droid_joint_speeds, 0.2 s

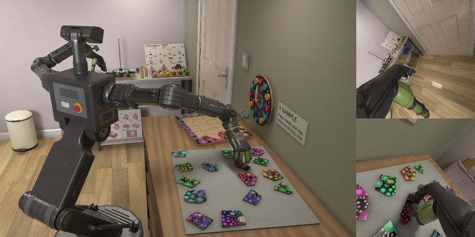R joints 48 112 -77 86 69 -72 107, 157 -761 31, -1 0 -100, -50 -86 0, 25, tips 15 27 125, 24 67 125, 6 67 126, -10 41 66, -21 39 60. L joints 88 67 -53 125 79 -99 53, 412 269 235, 0 0 -100, -100 0 0, 96, tips 15 12 123, 21 -106 124, 4 -106 125, -13 -107 122, -28 -104 102. Torso joints 365. Base. Camera -999 -1102 748, 80 45 -40, 49 -87 0

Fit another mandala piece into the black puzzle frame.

[0.00, 0.00, 0.00, 0.00, 0.00, 0.00, 0.00, 0.91, 0.000, 0.029, 0.000, 0.000, -0.050, 0.000, 0.000, -0.056, 0.000, 0.000, 0.000, 0.000, 0.000, 0.000, 0.000, 0.00, 0.00, 0.00, 0.00, 0.00, 0.00, 0.00, 0.00, 0.000, 0.000, 0.000, 0.000, 0.000, 0.000, 0.000, 0.000, 0.000, 0.000, 0.000, 0.000, 0.000, 0.000, 0.000, 0.000, 0.000, 0.000, 0.00]
